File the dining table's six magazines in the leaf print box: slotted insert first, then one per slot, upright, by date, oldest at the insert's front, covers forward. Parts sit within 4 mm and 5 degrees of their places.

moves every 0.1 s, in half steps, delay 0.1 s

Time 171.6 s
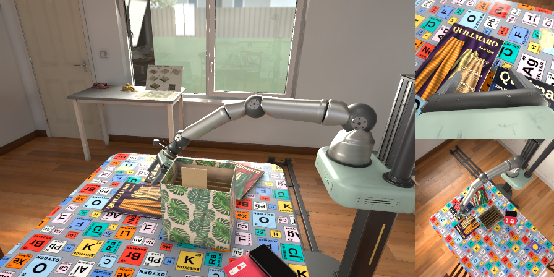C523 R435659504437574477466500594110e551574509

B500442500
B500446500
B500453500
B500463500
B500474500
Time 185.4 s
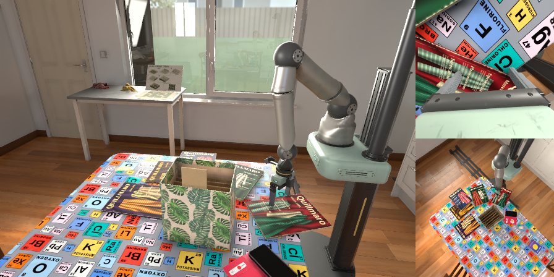C523 R580670473498600499578502563110e572522484

R516506464501546498500
R516506461501546498500
R512504460501544496500
R509504461501540496500
R505506468500532497500
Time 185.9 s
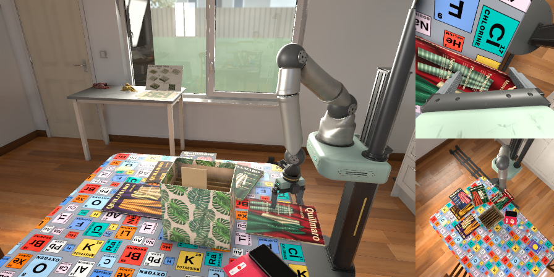C523 R583670463498600500597502524110e574523478

R503506477500524497500
R503504487
hold
hold
R501484498
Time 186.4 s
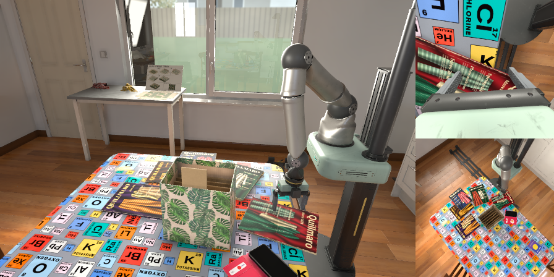C523 R584670458498600500600502507110e576523474

R501464498
R503460500
R503466503e580462446
R500472500e587472434
R500484497e554486459
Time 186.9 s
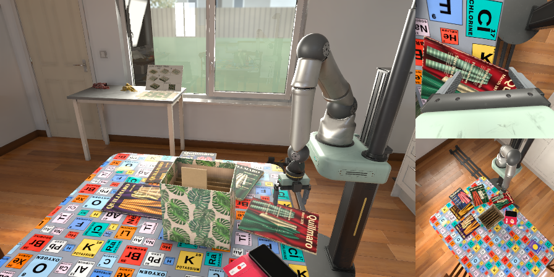C523 R584662458499600500600501507110e589513467

R498496499500502500500e517498485
R499502502e501502496
Re498502499
hold
hold
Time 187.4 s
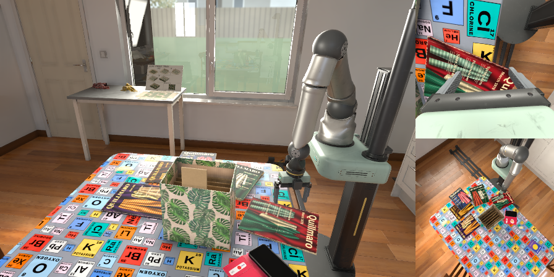C523 R584660458499600500600501506110e596512461

B500503500
B500513500
B500529500
B500543500
B500549500
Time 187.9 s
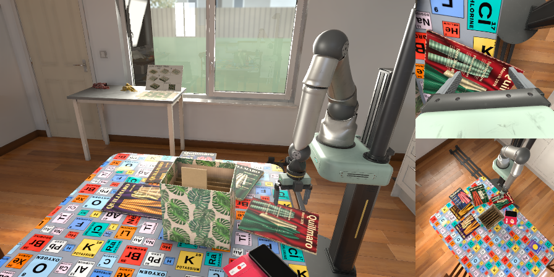C523 R583660452499600500600501506110e595512456

B500548500
B500540500
B500526500
hold
hold
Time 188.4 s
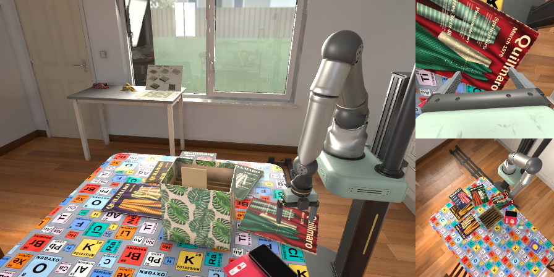C523 R580660429499600500600501506110e592512432

hold
hold
hold
R497498503500498500500
R489492514500488500500
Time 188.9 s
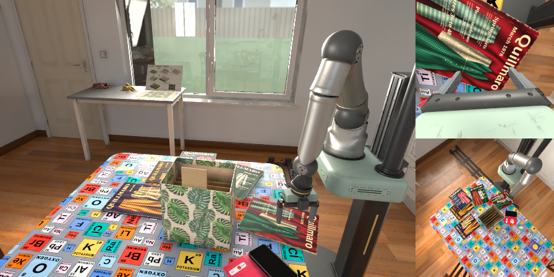C523 R580660429499600500600501506110e592512433

R479486529501478498500
R469482547500468497500
R462484559500458497500
R456490570501454498500
R457496571501450498500
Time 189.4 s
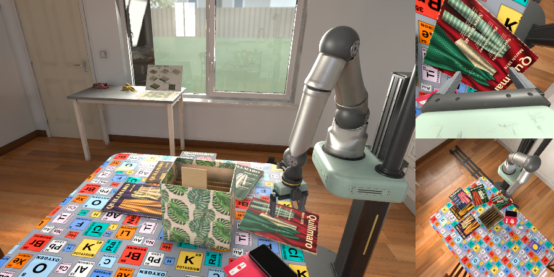C523 R573656439501600500595499531110e590509438

R462500572500450500500
R462504572500450500500
R463506571500450500500
R463506568501450498500
R463504568501452498500
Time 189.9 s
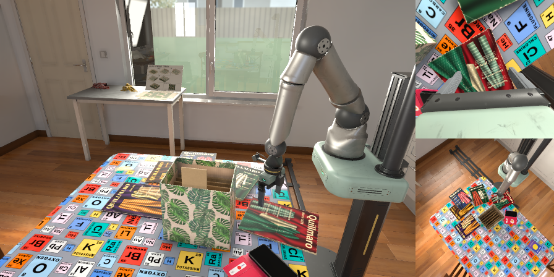C523 R562657459501600501569499572110e578509456

R466502567502452501500
R464500569499450502500
R464500569500450500500
R467500566500454500500
R473500561499460502500
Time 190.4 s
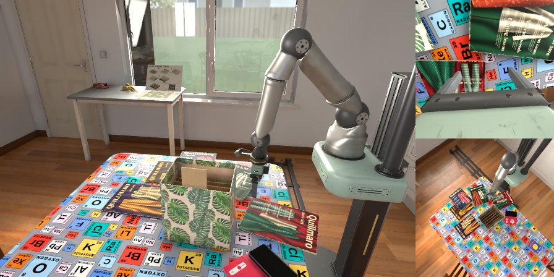C523 R552657479501600501527498596110e572511471

R478502552499470502500
R485502537500478500500
R492500519500488500500
hold
hold
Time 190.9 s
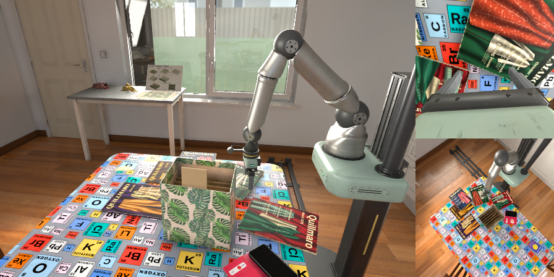C523 R546657491500600501501499600110e570512483

hold
R502530501
R502558501
R500556500
R500538500
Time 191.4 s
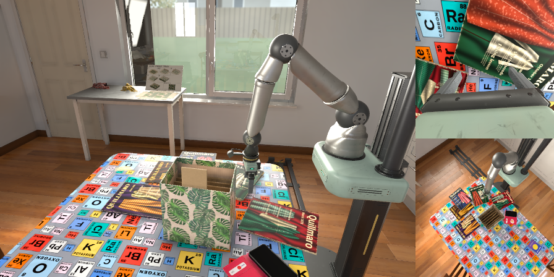C523 R547664491500600501501499600110e566517485

R506520502500512500500
R513506503500524500500
R522506505498534499500
R526506509497542500500
R526506516497548500500
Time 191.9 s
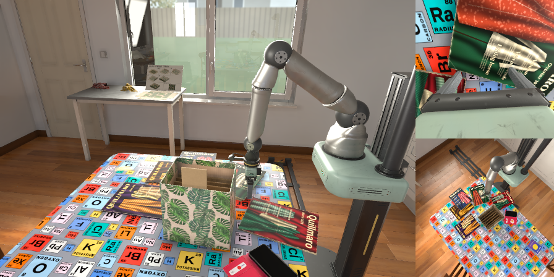C523 R549668492500600502516498599110e563521486

R528506520497550500500
R527506524497550500500
R524506530494550501500
R522506536496550502500
R522506539496550502500
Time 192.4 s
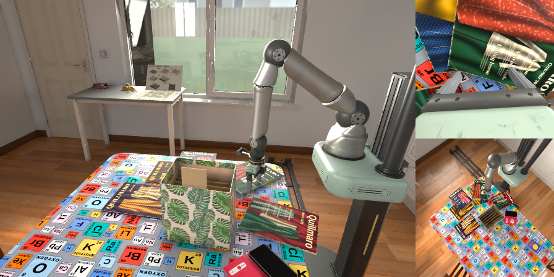C523 R555668498500600501557499582110e564520494

R520506542496550502500
R518506548495550503500
R517504552496548505500
R516504557496548505500
R514504558495548506500
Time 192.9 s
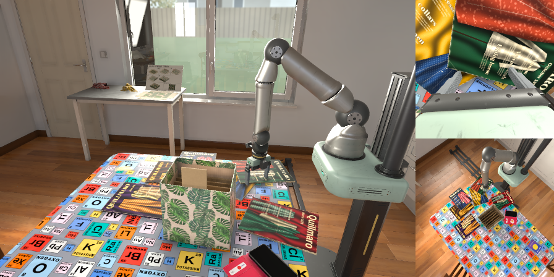C523 R561668510499600500588500548110e568519510

R513502563496548507500
R515504564498546506500
R513504560498540506500
R511504550499532504500
R507506539500524503500
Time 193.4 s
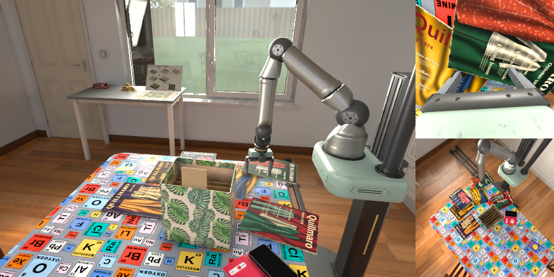C523 R565668526496600500600504506110e577519527

R502506523500512503500
R500504510500504503500
hold
hold
R499484502
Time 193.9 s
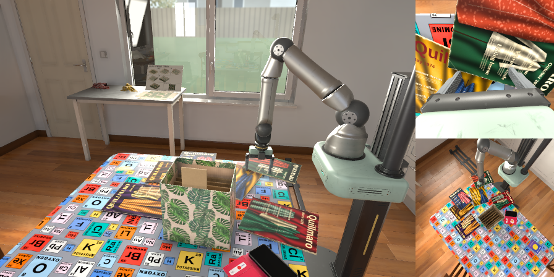C523 R566668531496600500600503494110e579519530

R499462502
R500452500
R497456500
R497476500
R500492500
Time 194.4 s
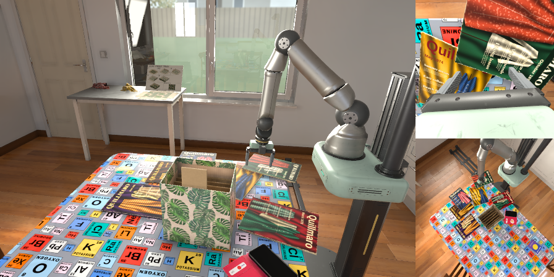C523 R566659531495600500600505494110e582511522

hold
hold
hold
B500503500
B500512500
B500525500
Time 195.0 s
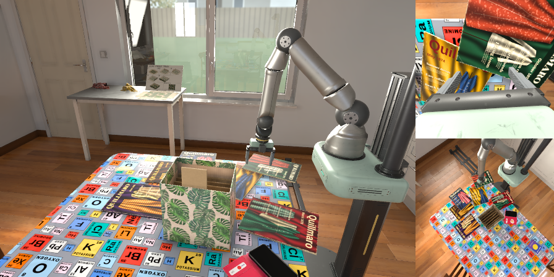C523 R566658531495600500600505495110e582510520

B500538500
B500548500
B500555500
B500559500
B500561500
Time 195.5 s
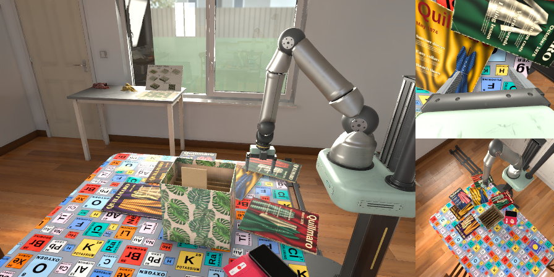C523 R562658509495600500600505495110e578510499

B500559500
B500553500
B500546500
B500536500
B500524500
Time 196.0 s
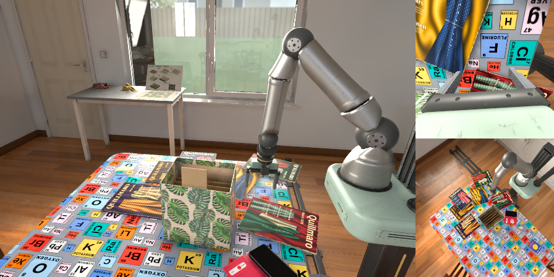C523 R558658478495600500600505495110e574510468

B500511500
hold
hold
hold
hold
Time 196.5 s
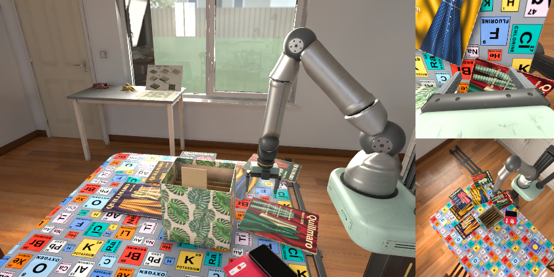C523 R557658472495600500600505494110e573510461

R512500502496512499500
R522498505490524500500
R531496507486532501500
R538496510482540500500
R544494513480546499500
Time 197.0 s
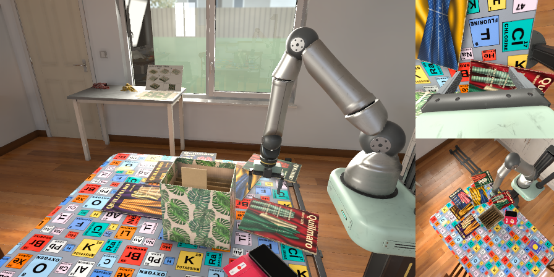C523 R561658473495600494598504478110e577510467

R544492513482548500500
R543492517482548500500
R543492520482548500500
R543490520482548500500
R545490521482548500494
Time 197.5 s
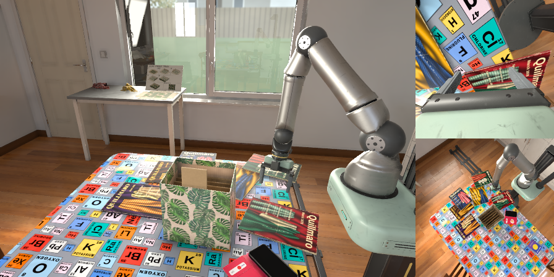C523 R573655477488597480577496437110e589509477

R545490521482548500500
R545490521480548502469
R545490521482548503500
R542492521483548502475
R542494521482548503500
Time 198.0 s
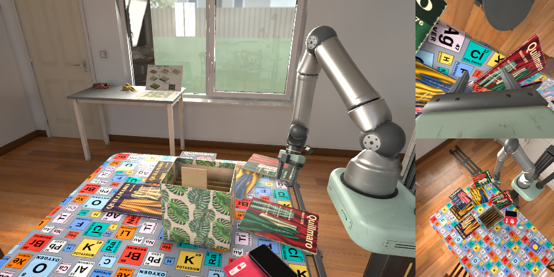C523 R586652483475592471540483410073e600509485

R542494521482548503496
R540494520482548503500
R538494520482548503500
R538496520481548505500
R536498522479548506500
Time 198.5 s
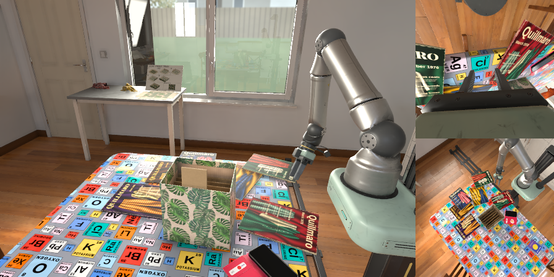C523 R597651489458586471497467406046e611511492

R534500522481548508500
R532502521481548508500
R531504522481548508500
R528504526482546509500
R527504527481546510500
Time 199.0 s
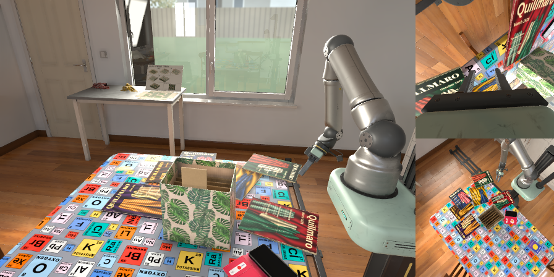C523 R606651494442579478462450422046e624517499

R526506529481548510500
R524508530483546512500
R524510530483546515500
R523512535482548516500
R522512539483546515500
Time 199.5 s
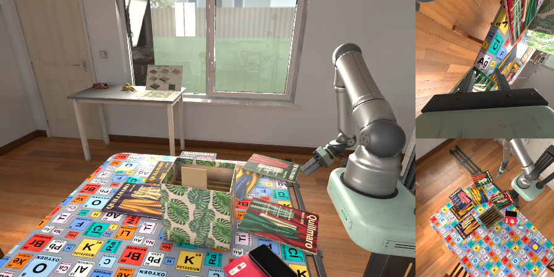C523 R614653503427568497439432460046e637525505

R522514539485546516500
R521514541485546519500
R521516543484546520500
R521516543484544520500
R521516541486542520500
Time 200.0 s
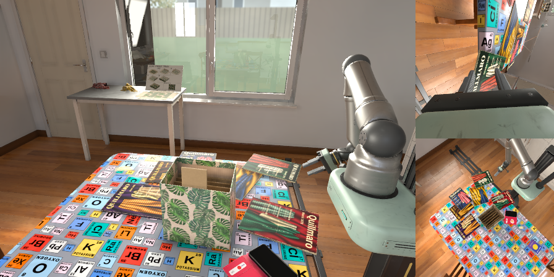C523 R620657514420556522443418500046e650535509

R519514536489538517500
R514512530491530514500
R511508522494522511500
R505504512498512506500
hold
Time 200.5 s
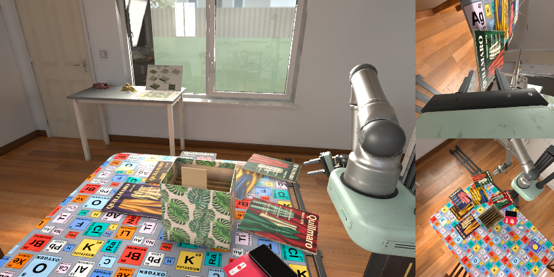C523 R625660524422547542460412525046e660543510

hold
hold
R499508502507500511500
R496516505512500523500
R495522506517498532500
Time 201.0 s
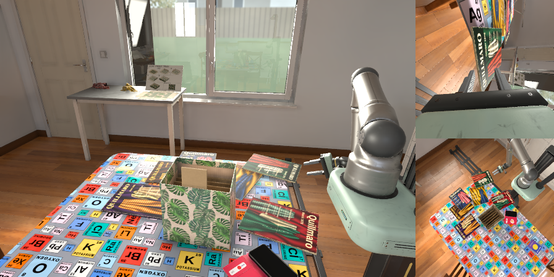C523 R624662524420540544467409523046e662547511

R491524508521498538500
R494526508520500539500
R491524508518500535495
R476518514512500523500
R461510522508500512497
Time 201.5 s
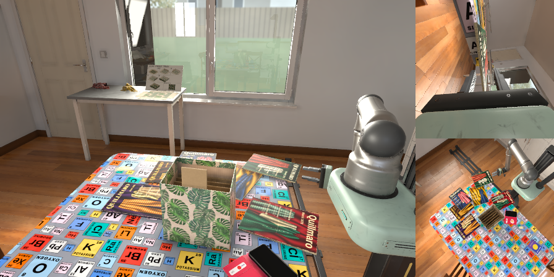C523 R622668527412504547499400506041e674574510

R454506525
R458504523
R476502514
R493500502500500500462
hold
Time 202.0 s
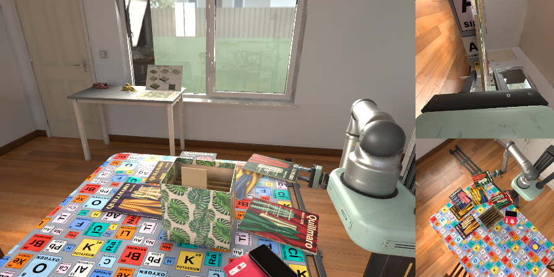C523 R612669532412500547502400503023e670580512

R500500500
hold
hold
hold
R501488498
R501474498
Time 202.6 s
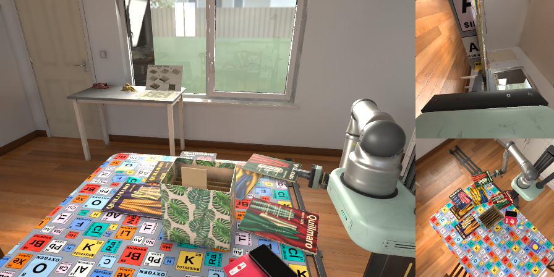C523 R612669532412500547502400504006e670580512

R504460498
R504454495
R495458488504490501500
R481466479508476496500
R470464470512466492500
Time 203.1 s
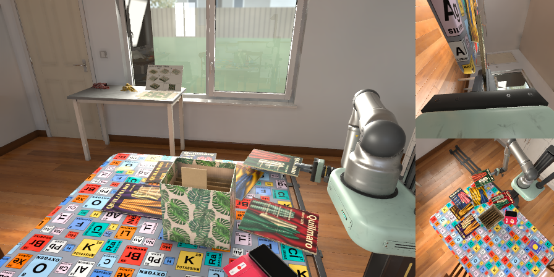C523 R612659530409501542500400502006e670569512

R466458462512462489500
R464454455513458487500
R463452454514454489500
R465452451513452487500
R465452448513452487500
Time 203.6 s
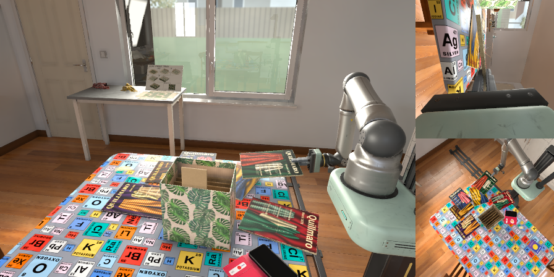C523 R602647518401512503488402487006e656552514

R466456447513454487500
R469456446512454489500
R473456447510452488500
R475458449512452489500
R475458451513454490500
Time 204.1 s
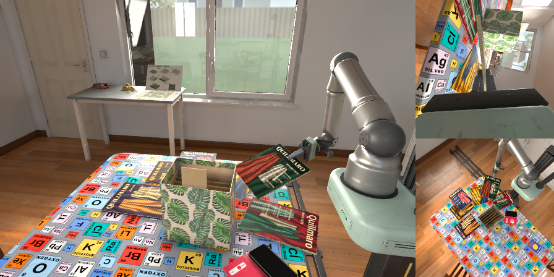C523 R595636505411527464483406471006e637532509

R477458453513454490500
R478458454514454489500
R481458456516454490500
R482456462516452493500
R481458466517452495500
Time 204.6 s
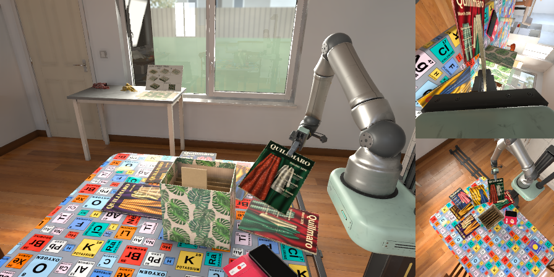C523 R588624490443547432491415448006e620514497

R481458469517454498500
R482458472518456500500
R479456475518454500500
R478456477517454501500
R477456481517454504500
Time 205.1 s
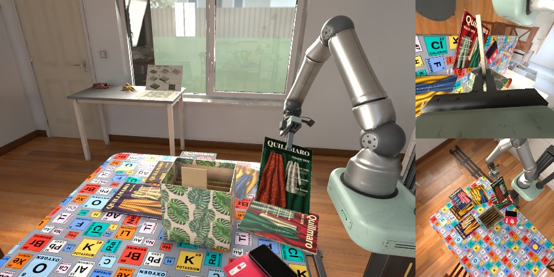C523 R583612483480563425517427434006e609501480

R476454485518454507500
R475454487518454507500
R472454487516454508500
R468452489515454510500
R466452491514454511500
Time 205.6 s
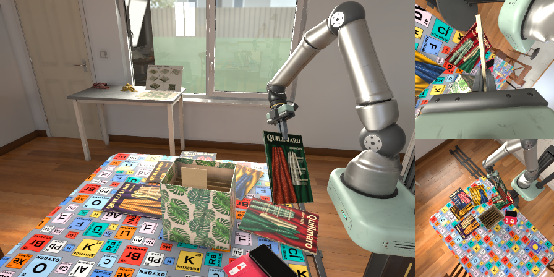C523 R576599479508576436551441437006e606492464

R466450491514454511500
R464448491514452511500
R461448491513452513500
R458448491511454514500
R458446489510454513500
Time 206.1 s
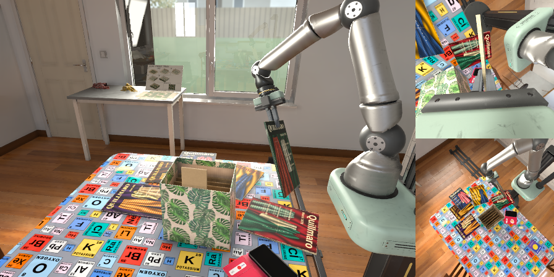C523 R565585476524587456582457461006e608487451

R456444487509452515500
R452444486509452515500
R453444485507452514500
R451444484507452514500
R451444481507452514500
